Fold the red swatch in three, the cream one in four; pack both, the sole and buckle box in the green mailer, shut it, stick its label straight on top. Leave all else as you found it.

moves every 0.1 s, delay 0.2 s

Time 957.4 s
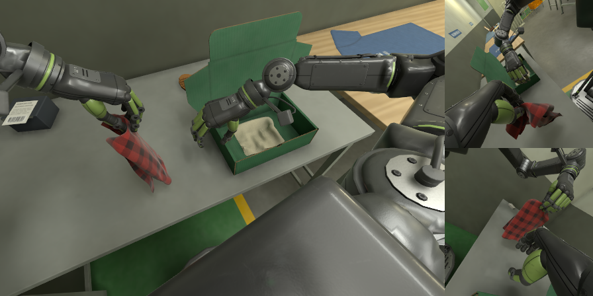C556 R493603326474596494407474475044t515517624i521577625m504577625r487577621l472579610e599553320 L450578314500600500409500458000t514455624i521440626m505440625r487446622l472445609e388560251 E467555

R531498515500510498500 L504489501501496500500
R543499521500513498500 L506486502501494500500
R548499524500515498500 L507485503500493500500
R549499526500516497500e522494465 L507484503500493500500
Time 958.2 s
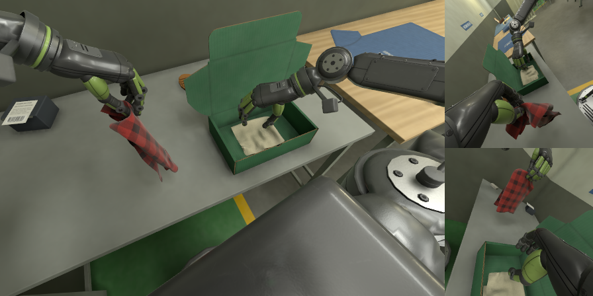C556 R531603346480598502403480515044t515517624i521577625m504577625r487577621l472579610e616548294 L455567318500600500418500442000t514455624i521440626m505440625r487446622l472445609e390553255 E467555

R535498518500511498500 L505489502500495500500
R522499510500507498500 L503493501501497500500
R510499505
L499498498
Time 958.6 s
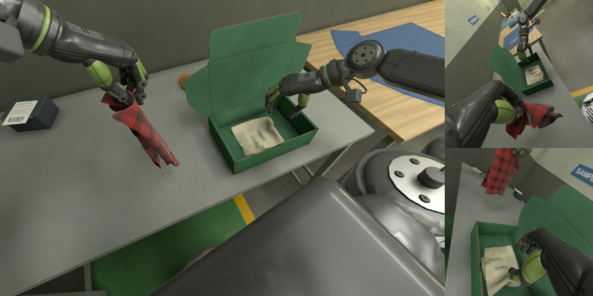C556 R544603353483598505406482528044t515517624i521577625m504577625r487577621l472579610e618547287 L457563319500600500422500437000t514455624i521440626m505440625r487446622l472445609e391549257 E467555

hold
hold
R500499498
hold
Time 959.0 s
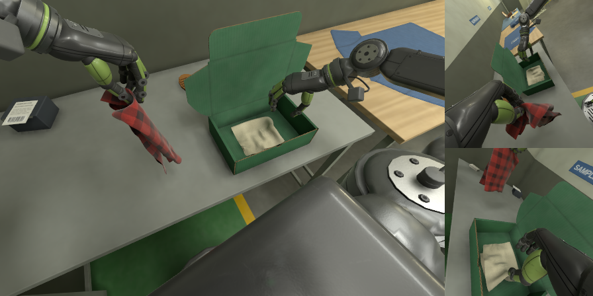C556 R545603354483598505406483529044t515517624i521577625m504577625r487577621l472579610e619547287 L457563319500600500422500437000t514455624i521440626m505440625r487446622l472445609e392549256 E467555

B500495493
B500485479
B500474462
B500464447
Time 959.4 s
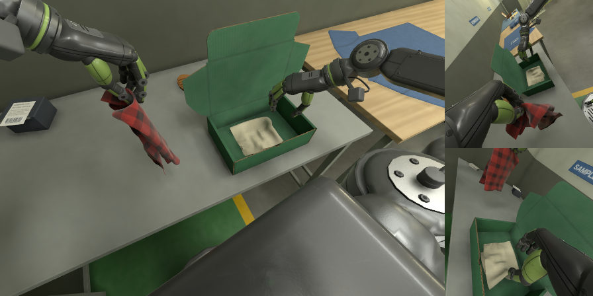C555 R546602354484599505406483529044t515517624i521577625m504577625r487577621l472579610e620547288 L458563319500600501422501437000t514455624i521440626m505440625r487446622l472445609e394549258 E467555

L506499502499500501500 B500458438
B499456436
B499457438
R498496496501500500500 B499462445
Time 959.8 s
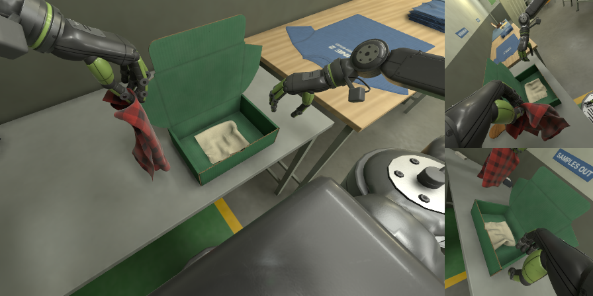C556 R546603354483598504406483529044t515517624i521577625m504577625r487577621l472579610e619547286 L457563319499600499422499437000t514455624i521440626m505440625r487446622l472445609e392549256 E467555

B500471456
B500481471
B500492488
hold
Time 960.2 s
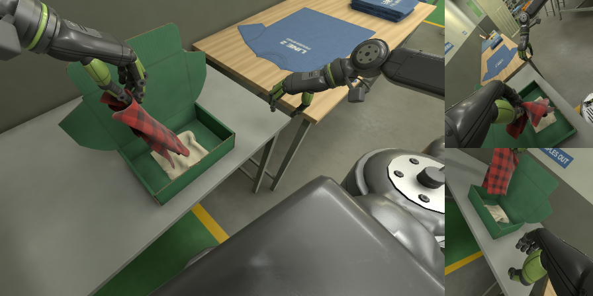C556 R544603353483598505406482529044t515517624i521577625m504577625r487577621l472579610e617546286 L456563318499600500422499437000t514455624i521440626m505440625r487446622l472445609e390549255 E467555

hold
hold
hold
hold
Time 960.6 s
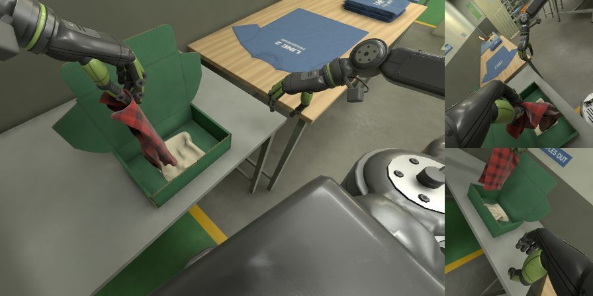C556 R545602354484598505406483528044t515517624i521577625m504577625r487577621l472579610e619547287 L457563319500600500422500437000t514455624i521440626m505441625r487446622l472445609e392549257 E467555

hold
R499499498
hold
L499499498
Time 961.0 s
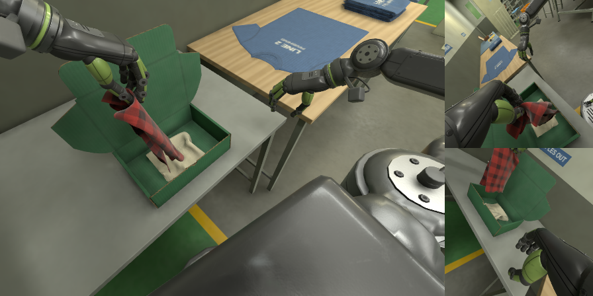C556 R545603354483598505406482529044t515517624i521577625m504577625r487577621l472579610e618547287 L457563319499600500422499437000t514455624i521440626m505441625r487446622l472445609e391549257 E467555

hold
hold
E512500
E537498
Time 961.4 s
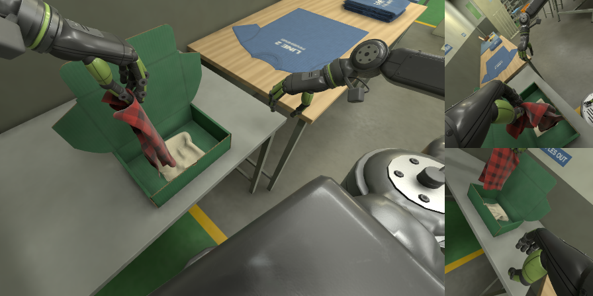C556 R545603354483598505406482529044t515517624i521577625m504577625r487577621l472579610e619547287 L457563319500600500422499437000t514455624i521440626m505441625r487446622l472445609e392549257 E467555

E564497
E579496
E572496
E547497
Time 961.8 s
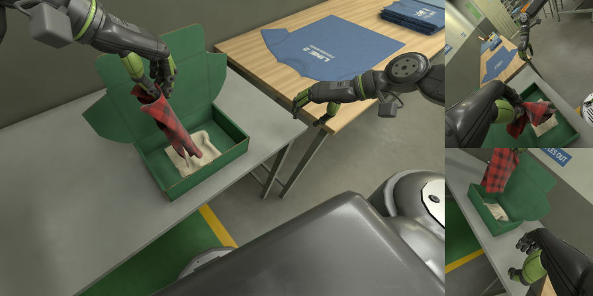C555 R576603338485598509417482552044t515517624i521577625m504577625r487577621l472579610e629547254 L482563327500600500408500460000t514455624i521440626m505441625r487446622l472445609e403549284 E482555

hold
hold
hold
hold
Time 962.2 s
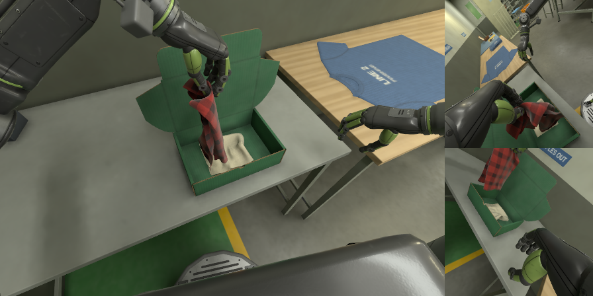C554 R588603328486598511423482562044t515517624i521577625m504577625r487577621l472579610e631547238 L493563328499600500404499471000t514455624i521440626m505441625r487446622l472445609e409549295 E489554

hold
hold
hold
hold
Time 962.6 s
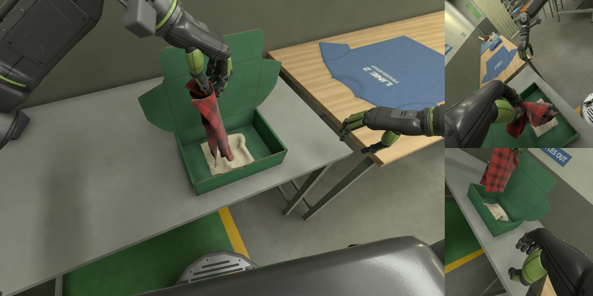C554 R588603328486598511423482562044t515517624i521577625m504577625r487577621l472579610e631547238 L494563328499600500404499471000t514455624i521440626m505441625r487446622l472445609e410549295 E489554

hold
hold
hold
hold
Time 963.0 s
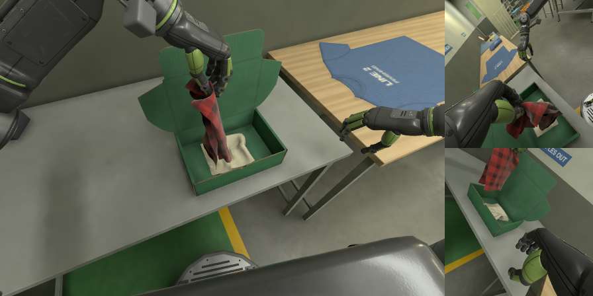C554 R588603328486598511423482562044t515517624i521577625m504577625r487577621l472579610e631547238 L494563328499600500404499471000t514455624i521440626m505441625r487446622l472445609e410549295 E489554

hold
hold
hold
hold
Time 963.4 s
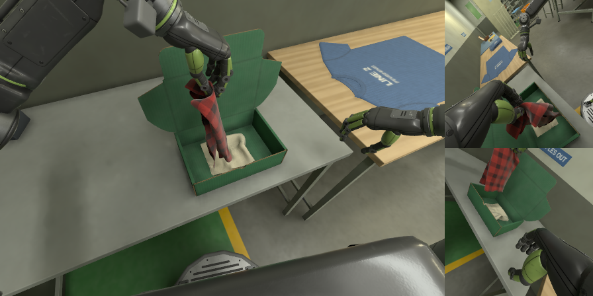C554 R588603328486598511423482562044t515517624i521577625m504577625r487577621l472579610e631547238 L494563328499600500404499471000t514455624i521440626m505441625r487446622l472445609e410549295 E489554

L504499503
L510500508500499500500
L519500515500498500500
L527500521500497500500
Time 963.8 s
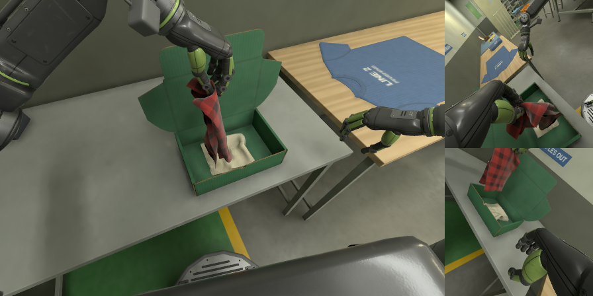C554 R588603328486598511423482562044t515517624i521577625m504577625r487577621l472579610e631547238 L496564330500600500404499470000t514455624i521440626m505441625r487446622l472445609e412549296 E489554

L530501523501497500500
L530501523501497500500
L530500523500497499500
L529500523501497499500
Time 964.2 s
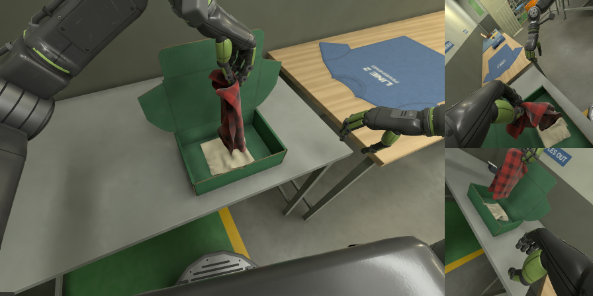C554 R588603328486598511423482562044t515517624i521577625m504577625r487577621l472579610e631547238 L510565342499600499406499466000t514455624i521440626m505441625r487446622l472445609e426546301 E489554

L529500522501497499500e535483504
L528500521501498500500e533477500
L521499517501498500500e529481499
L513499510e520488498
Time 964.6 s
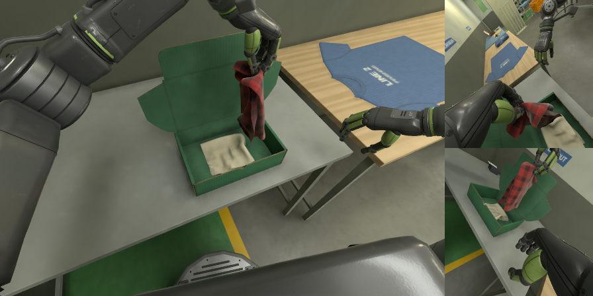C554 R588603328486598511423482562044t515517624i521577625m504577625r487577621l472579610e631547238 L522565351499600499407499463000t514455624i521440626m505441625r487446622l472445609e441540302 E489554

L505499504501499499500e509493499
L500499501
hold
L499499498
